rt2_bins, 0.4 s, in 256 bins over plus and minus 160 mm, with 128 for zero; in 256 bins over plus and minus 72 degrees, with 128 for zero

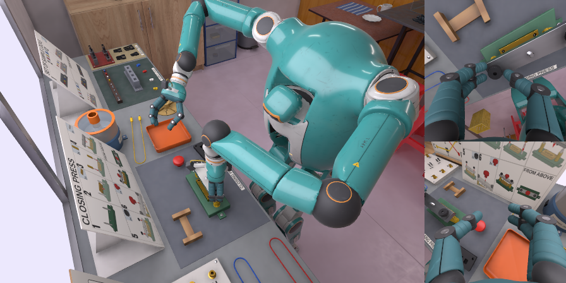R 469 -223 163, 66 47 -59, 56 -83 -2, 45, tips 0 -31 145, 12 30 146, -12 30 147. L 425 72 100, 0 0 -100, -53 -85 0, 28, tips 0 23 145, 12 -22 147, -12 -22 147. Base. Camera 672 495 809, -34 -61 -71, -87 49 -1

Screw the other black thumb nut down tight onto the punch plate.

0 128 128 128 128 128 128 164 128 128 128 128 128 128 128 128 128 129 128 128 129 128 208 198 128 128 128 128 128 128 128 128 128 128 128 128
